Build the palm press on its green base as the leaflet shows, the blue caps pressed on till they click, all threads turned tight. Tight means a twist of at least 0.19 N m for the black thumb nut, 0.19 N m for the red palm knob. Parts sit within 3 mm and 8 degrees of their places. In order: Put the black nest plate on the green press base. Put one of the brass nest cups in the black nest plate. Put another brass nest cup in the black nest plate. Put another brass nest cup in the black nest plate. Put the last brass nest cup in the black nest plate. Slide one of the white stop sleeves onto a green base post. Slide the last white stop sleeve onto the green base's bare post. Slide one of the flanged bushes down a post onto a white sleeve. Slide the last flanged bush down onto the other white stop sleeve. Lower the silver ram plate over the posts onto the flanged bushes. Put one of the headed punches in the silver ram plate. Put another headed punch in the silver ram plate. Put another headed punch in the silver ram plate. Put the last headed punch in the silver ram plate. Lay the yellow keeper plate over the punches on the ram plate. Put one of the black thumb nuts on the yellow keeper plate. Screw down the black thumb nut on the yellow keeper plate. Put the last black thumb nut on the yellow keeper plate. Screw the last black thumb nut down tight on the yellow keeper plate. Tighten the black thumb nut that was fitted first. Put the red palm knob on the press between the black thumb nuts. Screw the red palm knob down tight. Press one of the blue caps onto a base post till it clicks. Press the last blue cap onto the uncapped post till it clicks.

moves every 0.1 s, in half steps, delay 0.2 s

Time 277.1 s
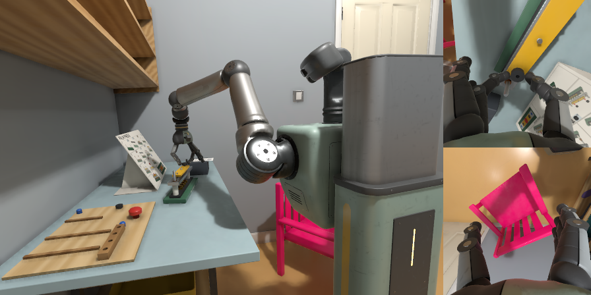C509 R656552544500600500404500472126t500425645i523574647m500574647r477574647e681472473 L454555502500600500418500443026t500523645i523414641m500480646r477413641e515468453

L500500498502476500500
hold
L500498498500500500500
hold
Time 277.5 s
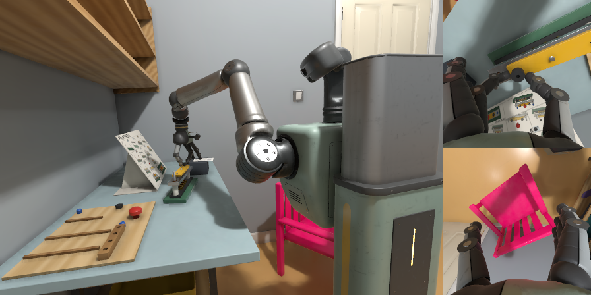C509 R656551544500600500404500472126t500425645i523574647m500574647r477574647e681472473 L453555502500600500446500416026t500523645i523412640m500479646r477411640e515467453

hold
L499500496500502500500t500498500i500486489m500500501r500487489
L499500496500504500500m500502500r500487490
L500498498500508500500t500491497i500491494m500512496r500492494
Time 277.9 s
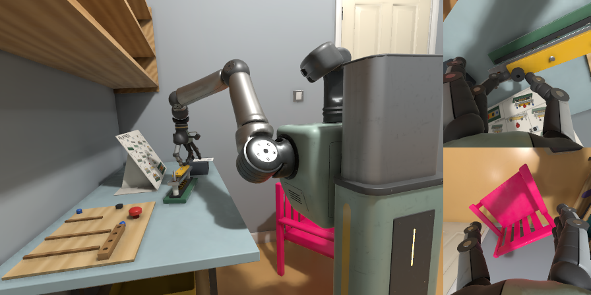C509 R656552544500600500404500472126t500425645i523574647m500574647r477574647e681472473 L453554502500600500446500416026t500524645i523411640m500479646r477411639e515467453

L500498498500516500500t500484494i500503502m500523490r500503503
L502498498500552500500m500521492
L502498498500588500500t500487495i500506505m500518493r500506505
L500498498500606500500t500488496i500507504r500506505
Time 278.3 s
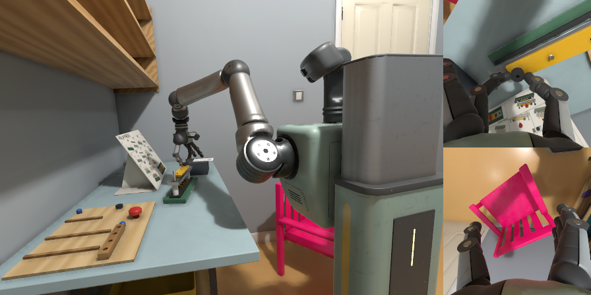C509 R656552544500600500404500472126t500425645i523574647m500574647r477574647e681472473 L453555502500600500436500423020t500520644i523402633m500483645r477402633e515468454

L500498498500610500500i500507504m500516494r500505504
L499498496500608500500t500489496i500507504m500515494r500505503
L499498496500610500500t500490497i500507504m500515495e500512510
L499498496500610500500m500514495r500501501e497504505
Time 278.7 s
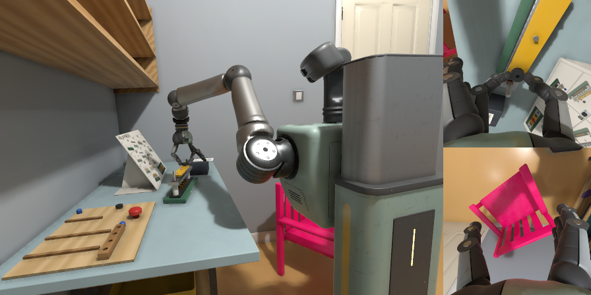C509 R656552544500600500404500472126t500425645i523574647m500574647r477574647e681472473 L453555502500600500400500492019t500520644i523411639m500483645r477409639e517473460

L499496496500610500500t500491497i500506503r500504502e497502503
L500498498500608500500i500505503m500513495r500505503e496502501
L500498498500602500500t500492497i500505503m500512496r500503502e497504503
L500498498500564500500i500504502m500511496r500503502
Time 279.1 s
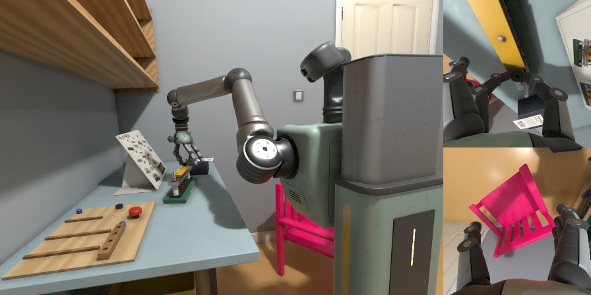C509 R656551544500600500404500472126t500425645i523574647m500574647r477574647e681472473 L453555501500600500427500568020t500520644i523417642m500483646r477413641e517473460

L500498498500522500500r500502501
Lt500493498i500502501r500501500
Lm500511496
Lt500495498m500508497r500500499
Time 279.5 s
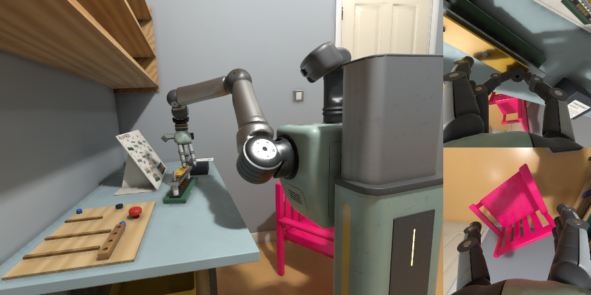C509 R656551544500600500404500472126t500425645i523574647m500574647r477574647e681472473 L453555501500600500458500591020t500520644i523422645m500482646r477417643e517474460

L500498498500494500500t500498499m500503499r500500501
L500498498500484500500t500500499m500499500
L500498498502454500500t500501500
L500500498502424500500
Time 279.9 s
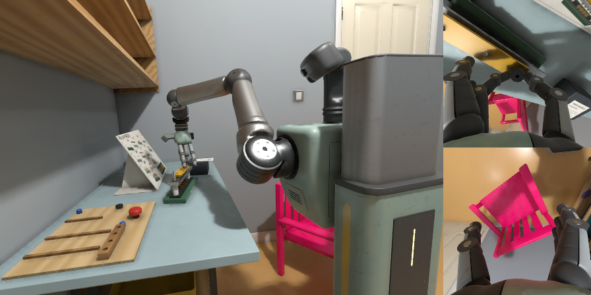C509 R656552544500600500404500472126t500425645i523574647m500574647r477574647e681472473 L453555501500600500453500588022t500521644i523422645m500481646r477415643e517473460

L500500498500412500500t500501500m500499500r500501500
L500500498500408500500
L500498498500408500500r500500499
L502498498500410500500i500491496r500491494e489482476
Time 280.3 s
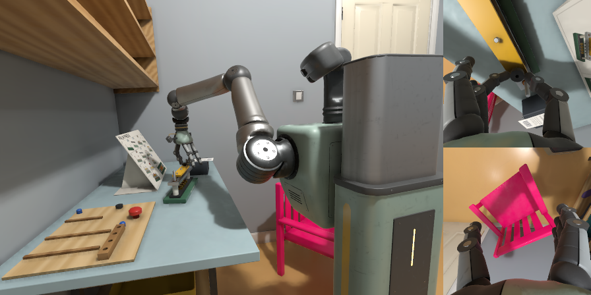C509 R656552544500600500404500472126t500425645i523574647m500574647r477574647e681472473 L453555502500600500410500544025t500522644i523422645m500480646r477420645e516470457

L500500498500410500500t500501500i500486492m500499500r500487492
L500500498500410500500i500487492r500488492e492496493
L500498498500410500500i500491494e499504506
L500498500500406500500i500491494r500488491e500506508
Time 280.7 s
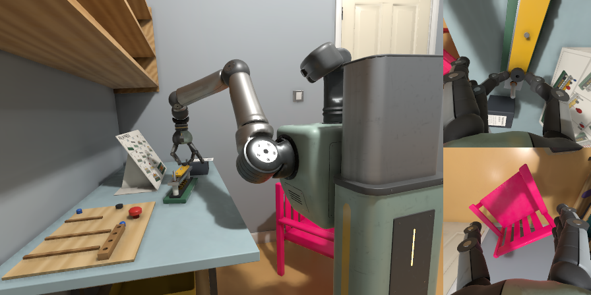C509 R656551544500600500404500472126t500425645i523574647m500574647r477574647e681472473 L453555501500600500403500477026t500523644i523412639m500479646r477414642e514467453

L500500498500408500500i500492495r500489492e497502503
L500500498500416500500i500493494
L500498498500448500500
Li500498498
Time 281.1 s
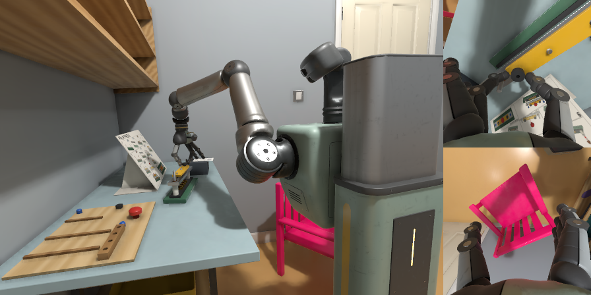C509 R656552544500600500404500472126t500425645i523574647m500574647r477574647e681472473 L453555502500600500439500421027t500523645i523401632m500479646r477407637e514467452

L500498498502498500500i500496496r500496497
Li500496497r500496497
Lm500499500r500496497
Lt500499500i500495496m500501500r500494494
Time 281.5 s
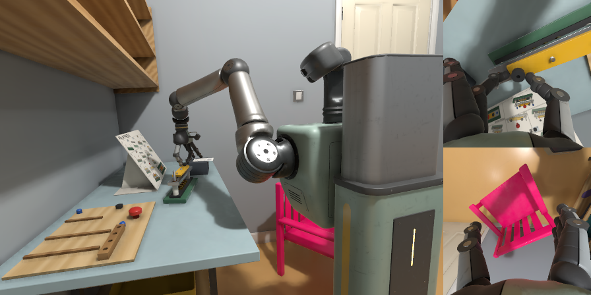C509 R656552544500600500404500472126t500425645i523574647m500574647r477574647e681472473 L453555502500600500446500416027t500523645i523402633m500479646r477404635e514466452

L500500498500502500500
L500500498500504500500t500494499i500499499m500509498r500497497
L500500498500506500500t500486496i500503502m500521492r500500499
L500498498500516500500t500478491i500506505m500531484r500503502
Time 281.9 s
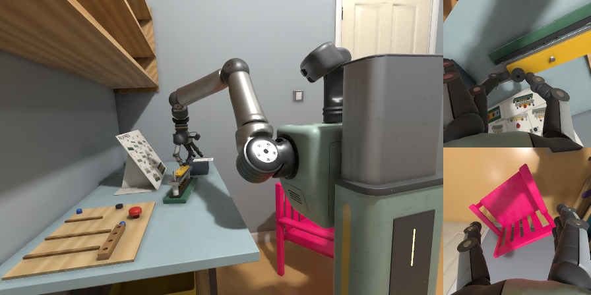C509 R656552544500600500404500472126t500425645i523574647m500574647r477574647e681472473 L453555502500600500445500417024t500523644i523399630m500480646r477402633e514466452

L500498498500552500500t500482493i500508506m500524489r500506505
L500498498500590500500t500487496i500507505m500517494r500506505
L500498498500606500500t500490497i500505503m500514495
L499498496500610500500m500514495
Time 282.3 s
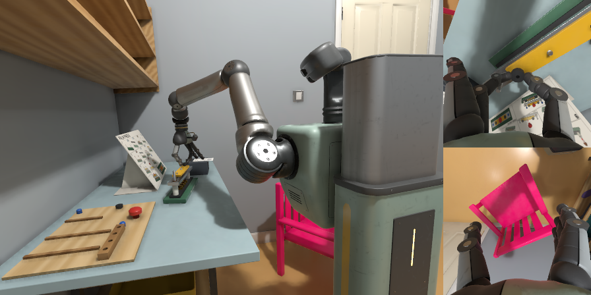C509 R656551544500600500404500472126t500425645i523574647m500574647r477574647e681472473 L453555502500600500418500443018t500520644i523410639m500484645r477409638e515468454

L499498496500610500500t500491497m500513495
L499498496500612500500t500492497m500512496
L499498496500608500500t500493498m500510497r500499499e502510510
L500498498500608500500e498500500
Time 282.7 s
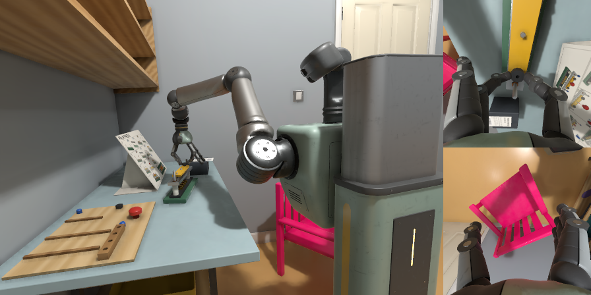C509 R656552544500600500404500472126t500425645i523574647m500574647r477574647e681472473 L453555501500600500403500523019t500520644i523416643m500483646r477413641e517473460

L499498496500610500500t500494498m500509497e498502502
L500498498500602500500m500508497e498502500
L500498498500564500500t500495498
Lm500507498r500495497
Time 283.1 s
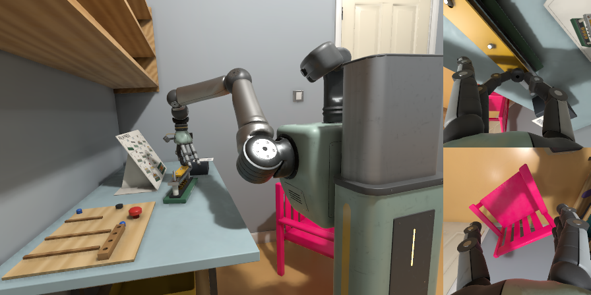C509 R656552544500600500404500472126t500425645i523574647m500574647r477574647e681472473 L453555501500600500449500586020t500520645i523416643m500483646r477416643e517473460

Li500494496
hold
Lt500496499i500495497m500506498r500498499
L500498498500496500500t500499500i500499500m500502500r500501501
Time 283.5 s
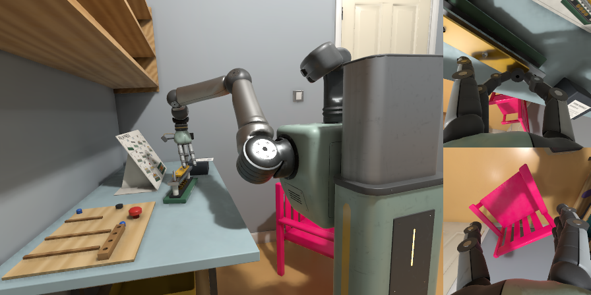C509 R656552544500600500404500472126t500425645i523574647m500574647r477574647e681472473 L453555501500600500458500591020t500520645i523415642m500483646r477412641e517473460

L500500498502486500500t500501500i500501501m500499500r500503502
L500500498502454500500
L500500498500424500500t500501500i500502501m500499500e492484481
L500500498500412500500t500501500
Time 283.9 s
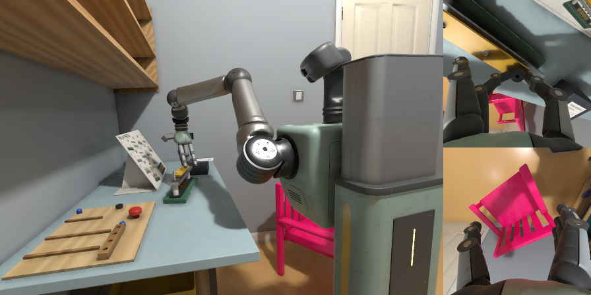C509 R656552544500600500404500472126t500425645i523574647m500574647r477574647e681472473 L453555501500600500443500582023t500522645i523415642m500481646r477414642e517472459

L502500498500408500500t500502500i500496498m500498500r500497498
L500500498500410500500
L500498498500408500500
L500498498500408500500i500490494r500494496e494494491
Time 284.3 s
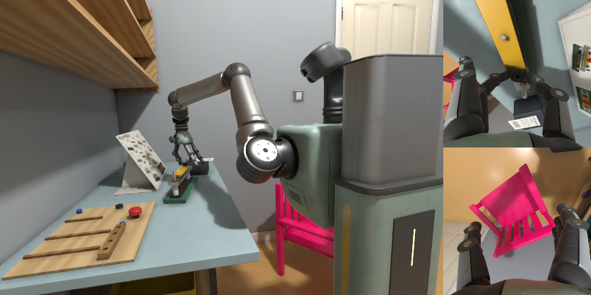C509 R656552544500600500404500472126t500425645i523574647m500574647r477574647e681472473 L453555502500600500404500528026t500523645i523417644m500480646r477413642e515468454

L500498498500408500500r500495496e498502500
L500500498500408500500i500488491m500499500r500490492e497502503
L500500498500408500500i500492494r500493495e497502503
L500498498500410500500i500491493r500490492
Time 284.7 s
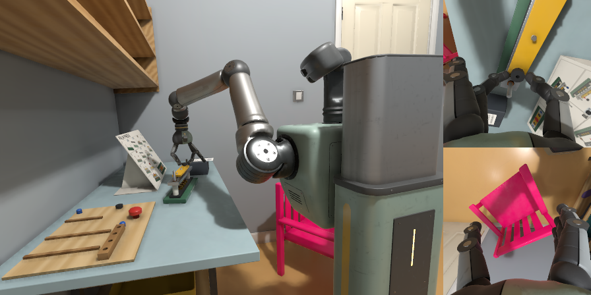C509 R656552544500600500404500472126t500425645i523574647m500574647r477574647e681472473 L453555502500600500408500460027t500524645i523408638m500479646r477409638e515467453

L498498498500416500500i500493494r500493494
L500498498502446500500
Lr500497497
L500500498500498500500i500497498
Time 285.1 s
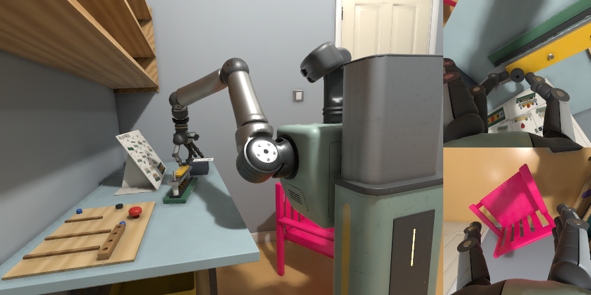C509 R656551544500600500404500472126t500425645i523574647m500574647r477574647e681472473 L453555502500600500445500417028t500524645i523399631m500478647r477399631e513466451

hold
Lt500498500i500498498m500502500
L500498498500502500500t500499500m500501500
L500498498500504500500t500493498i500502502m500510497r500502502
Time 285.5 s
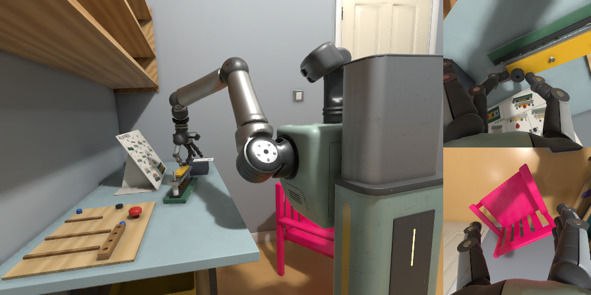C509 R656552544500600500404500472126t500425645i523574647m500574647r477574647e681472473 L453555502500600500446500416028t500524645i523398629m500478647r477398629e513466451

L500500498500506500500t500486495i500506505m500521492r500504504
L500500498500516500500t500480492i500506505m500529487r500506505
L500498498500552500500t500485494i500506505m500521491r500506505
L500498498500590500500t500486495i500506505m500520492r500506505
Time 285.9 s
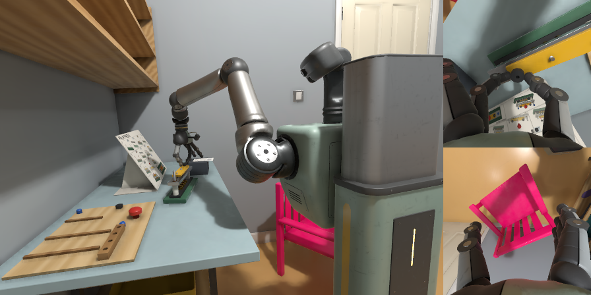C509 R656552544500600500404500472126t500425645i523574647m500574647r477574647e681472473 L453555502500600500440500420020t500521644i523402633m500483645r477401632e514466451

L500498498500606500500t500487496i500506505m500518493r500506505
L502498498500608500500t500488496i500507505m500517493r500507505
L501498496500608500500m500516494
L499498496500610500500t500489496m500515494
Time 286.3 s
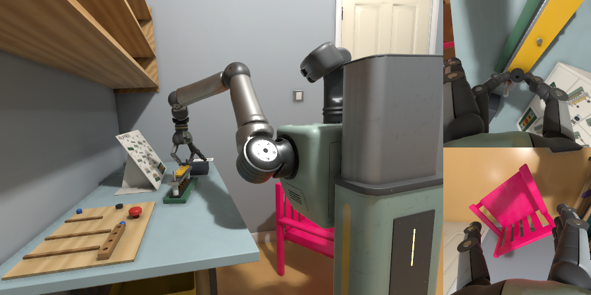C509 R656551544500600500404500472126t500425645i523574647m500574647r477574647e681472473 L453555502500600500402500481020t500520644i523408638m500483645r477408638e516470456

L500498498500610500500i500503502m500514495r500504503e501516516
L500498498500608500500t500490497i500503502r500505503e500510508
L499498496500610500500i500503502r500504502e497504503
L499498496500602500500m500513495r500500499
